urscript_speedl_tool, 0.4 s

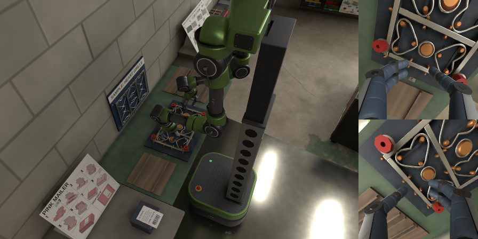R 18 1332 1243, -9 100 -4, -82 -9 -56, 42, tips 0 -30 145, 12 29 147, -12 29 146. L -112 1333 980, -11 99 3, 99 12 -13, 42, tips 0 30 145, 12 -29 147, -12 -29 146. Base. Camera 2211, -3 76 65, 100 4 0

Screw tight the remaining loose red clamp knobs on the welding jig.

speedl(in_tool([0.085, -0.033, -0.005, 0.02, 0.13, -1.76]), a=5) # right
rq_move(170) # right
set_thumb([0.000, 0.000, 0.000]) # right
set_index([0.000, 0.000, 0.000]) # right
set_middle([0.000, 0.000, 0.000]) # right
speedl(in_tool([-0.038, 0.079, -0.006, -0.03, -0.13, -1.73]), a=5) # left
rq_move(171) # left
set_thumb([0.000, 0.000, 0.000]) # left
set_index([0.000, 0.000, 0.000]) # left
set_middle([0.000, 0.000, 0.000]) # left
set_base([0.000, 0.000, 0.000])
